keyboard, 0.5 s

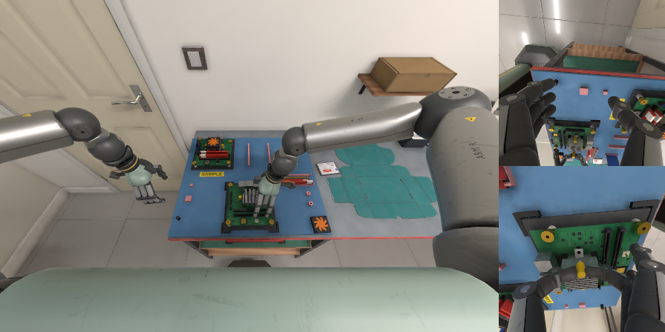R 44 616 294, -25 97 -1, 1 -1 -100, 7, tips 0 -14 128, 23 78 145, 0 10 130, -23 79 145. L -336 558 299, 17 98 0, -1 1 100, 82, tips 0 51 145, 23 -49 146, 0 -49 146, -23 -49 146. Base. Head 0 54. Camera 692, 0 81 58, 100 0 0

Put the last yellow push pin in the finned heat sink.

R> a2 f4 s1 x7
